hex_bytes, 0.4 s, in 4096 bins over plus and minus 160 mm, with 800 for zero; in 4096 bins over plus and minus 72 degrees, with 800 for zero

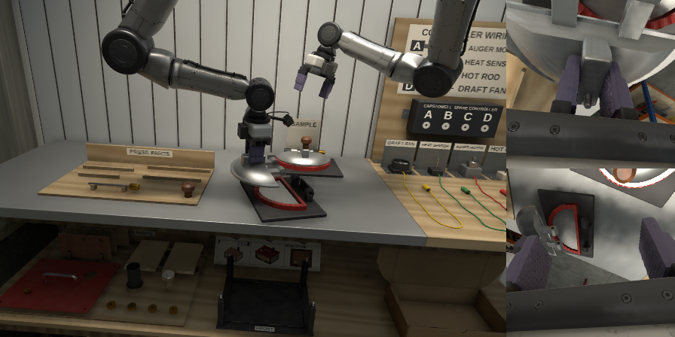R 197 145 1122, -26 96 -4, 87 25 42, 94. L 16 300 890, -3 99 9, 31 10 -94, 24. Base. Camera 433, 2 35 94, 100 -5 0

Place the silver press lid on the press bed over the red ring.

8008008008008008000008FF8C08F9803806859FF5800800800
